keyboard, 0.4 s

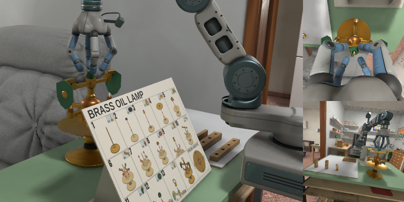R -169 207 1127, 0 100 0, -96 0 -29, 44, tips 0 -32 157, 31 0 157, 0 32 158, -32 0 158. Base. Camera 498, 1 26 96, 100 -4 0

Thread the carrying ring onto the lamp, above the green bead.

> d33 r27 w63 q4
